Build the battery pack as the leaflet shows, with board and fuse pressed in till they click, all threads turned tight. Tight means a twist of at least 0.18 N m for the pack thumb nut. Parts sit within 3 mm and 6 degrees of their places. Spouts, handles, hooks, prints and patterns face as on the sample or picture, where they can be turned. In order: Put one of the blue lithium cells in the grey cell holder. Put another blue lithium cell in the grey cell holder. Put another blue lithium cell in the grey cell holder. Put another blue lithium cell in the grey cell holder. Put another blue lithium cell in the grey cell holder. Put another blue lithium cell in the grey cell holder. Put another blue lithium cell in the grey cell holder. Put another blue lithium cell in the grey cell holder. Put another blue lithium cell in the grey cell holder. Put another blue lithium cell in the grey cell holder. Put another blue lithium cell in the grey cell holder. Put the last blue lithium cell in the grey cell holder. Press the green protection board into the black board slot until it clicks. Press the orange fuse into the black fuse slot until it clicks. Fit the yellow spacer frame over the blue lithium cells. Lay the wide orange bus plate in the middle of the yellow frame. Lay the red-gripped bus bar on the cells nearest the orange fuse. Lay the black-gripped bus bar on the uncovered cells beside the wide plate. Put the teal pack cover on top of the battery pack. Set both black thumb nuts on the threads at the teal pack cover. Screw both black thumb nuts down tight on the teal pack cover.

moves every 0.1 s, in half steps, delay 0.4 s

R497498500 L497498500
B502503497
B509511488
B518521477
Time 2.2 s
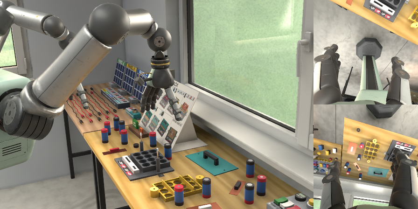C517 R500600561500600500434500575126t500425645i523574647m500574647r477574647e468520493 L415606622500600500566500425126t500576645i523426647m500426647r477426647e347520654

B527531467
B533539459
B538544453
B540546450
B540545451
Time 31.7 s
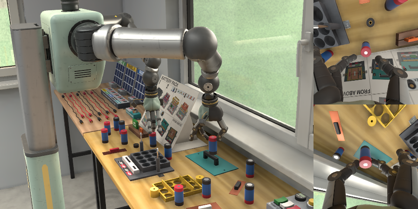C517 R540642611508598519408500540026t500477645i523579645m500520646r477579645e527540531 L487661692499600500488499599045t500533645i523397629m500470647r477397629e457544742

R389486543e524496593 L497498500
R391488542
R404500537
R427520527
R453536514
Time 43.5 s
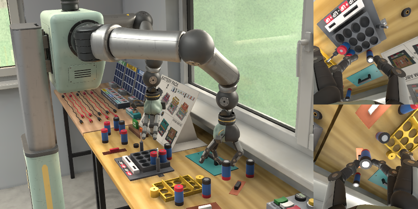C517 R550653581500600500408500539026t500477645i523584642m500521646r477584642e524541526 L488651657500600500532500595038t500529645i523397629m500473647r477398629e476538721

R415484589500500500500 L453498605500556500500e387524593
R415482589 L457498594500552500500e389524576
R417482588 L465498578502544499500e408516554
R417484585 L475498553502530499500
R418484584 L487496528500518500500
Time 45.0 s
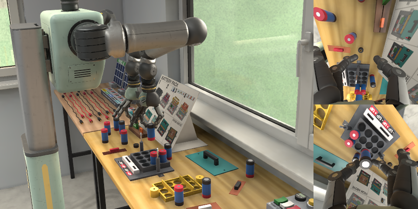C517 R482643651500600499408500539026t500477645i523581644m500521646r477581644e524540604 L468650702500600500593500537038t500529645i523397629m500473647r477398629e434539755

R496544498
R496532498
R499516498
hold
hold
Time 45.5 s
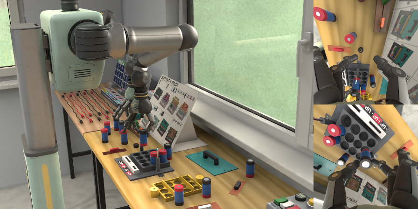C517 R477655656500600499408500539026t500477645i523581644m500521646r477581644e521549609 L468650702500600500593500537038t500529645i523397629m500473647r477398629e434539755

hold
hold
hold
hold
hold
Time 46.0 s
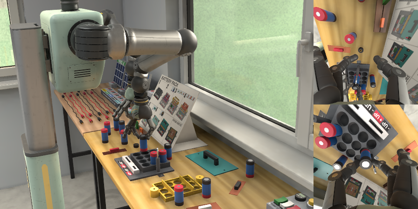C517 R477658657500600500408500539026t500477645i523581644m500521646r477581644e521551609 L468650702500600500593500537038t500529645i523397629m500473647r477398629e434539755

hold
R501498494 L499498496
L501498494
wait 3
R502506496
R505514496 L499498498
R502520496
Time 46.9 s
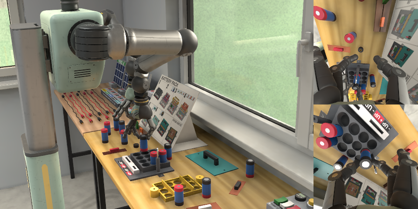C517 R477658656500600500408500539026t500477645i523581644m500521646r477581644e521551609 L468650702500600500593500537038t500529645i523397629m500473647r477398629e435539755

R500524497
R500524497
R500518497
R499514498
R498512497
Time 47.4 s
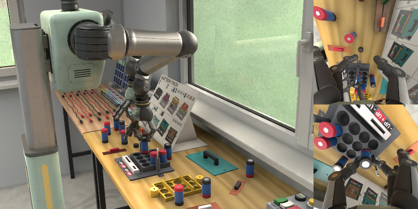C517 R478662656500600500408500539026t500477645i523581644m500521646r477581644e520554609 L468650702500600500593500537038t500529645i523397629m500473647r477398629e435539755

hold
R500500497
hold
hold
Rt500508497i500499500m500487496r500499500 Lt500501500m500498500
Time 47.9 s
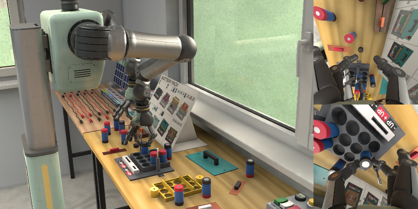C517 R478667656500600500408500539026t500477645i523581644m500521646r477581644e520556609 L468650702500600500593500537038t500529645i523397629m500473647r477398629e435539755

Rt500503499i500499500m500496499r500499500 Lt500503500m500496500
Rt500499500i500501500m500501500r500501500
Ri500501500r500501500 Lt500503500
Rt500499500
Rt500499500m500501500
Rt500497500m500502500
Rt500495500m500504500
Rt500496500
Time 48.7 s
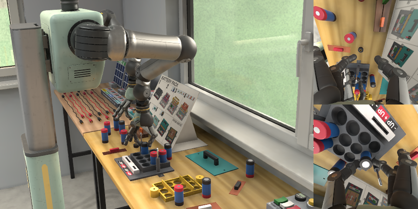C517 R478667656500600500408500539031t500475645i523581644m500524647r477581644e520556609 L468650702500600500593500537045t500532645i523397629m500469647r477398629e435539755

Rt500498500i500510494r500510494
Ri500515490r500515490 L498498497500498500500
R499486498i500516490r500516490 L493502498500488500500
R499468498i500512492r500512492e506476498 L484508500500474500500
R503442495i500509493r500509493e511456494 L473516498502454499500
R513426490500502500500e516446482 L464520500502436499500e471532512
R538434478500506500500i500503497r500503497 L459524499500428500500e463540511
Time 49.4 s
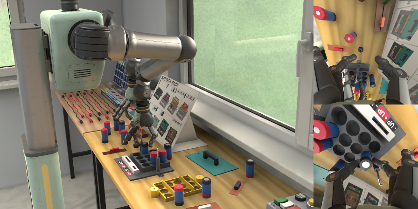C517 R478666656500600500408500539038t500472645i523593637m500527647r477593637e520556609 L468650702500600500591500541045t500532645i523397629m500469647r477398629e434540755

R563458466500510500500 L460524501500426500500e463534511
R585484456500512500500i500503497r500503497 L462524500500426500500e468526507
R602502448500514500500 L464522500500430500500e471520505
R609510445500516500500i500503497r500503497 L472516499500446500500e478512504
R607512445500516500500i500504496r500504496 L479510499500466500500
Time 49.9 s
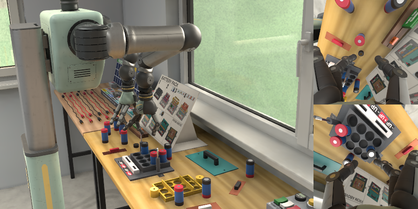C517 R486651652500600500410500543038t500472645i523600632m500527647r477600632e526544600 L459656703500600500554500584045t500532645i523397629m500469647r477398629e427547757

R607510445500514500500r500503497 L489504499500484500500
R605510443500514500500r500503498 L496500498
R607512445502516499500e506494439
R607512445502516499500r500503497 L499498498500500500500
R607510445500516500500
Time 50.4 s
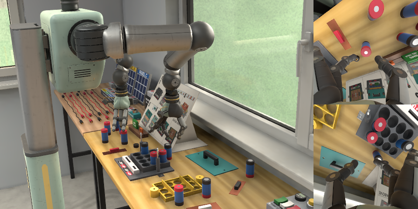C517 R515653638500600500416500555038t500472645i523600632m500527647r477600632e532542578 L452660703500600500514500599045t500532645i523397629m500469647r477398629e421551758

R603510447500516500500r500501499
R603510447499516498500
R603510447499516498500
R605512446502516499500
R602512446502514499500e501510507
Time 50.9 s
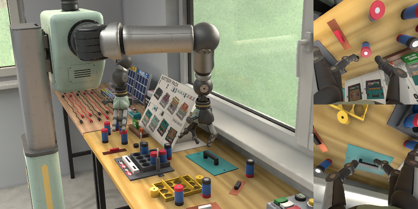C517 R545656624499600500426499567038t500472645i523600632m500527647r477602629e533542564 L452660703500600500514500599045t500532645i523397629m500469647r477398629e421551759

R595510449500514500500e502516522
R585506459500512497500 L499500498
R559506469500510497500
R534502481e500524516
R514500492500502500500e496518511
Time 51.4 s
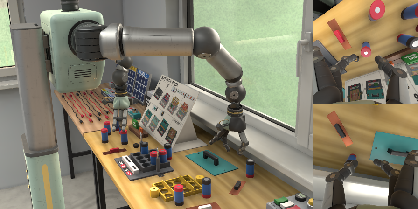C517 R574660610499600500436500577038t500472645i523600632m500527647r477603629e533545563 L452660703500600500514500599045t500532645i523397629m500469647r477398629e421551758

Re500512510
hold
hold
hold
hold
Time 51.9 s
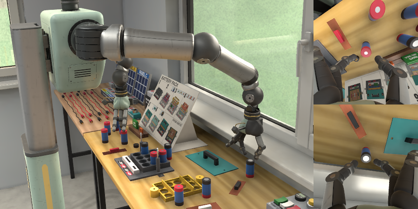C517 R584661606500600500439500580038t500472645i523600632m500527647r477603629e533549565 L452661703500600500514500599045t500532645i523397629m500469647r477398629e421551758

L497508500
L497518500
L497522500
L497524500
L497524500
R498498497 L497518500
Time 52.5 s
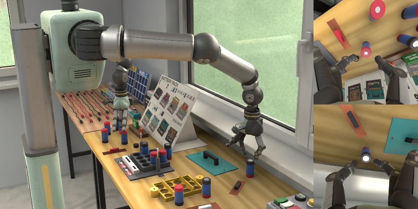C517 R584661606500600500439500580038t500472645i523600632m500527647r477603629e533549565 L452662703500600500514500599045t500532645i523397629m500469647r477398629e421552758

L499510498500500500500
hold
hold
hold
Lt500496500m500504500
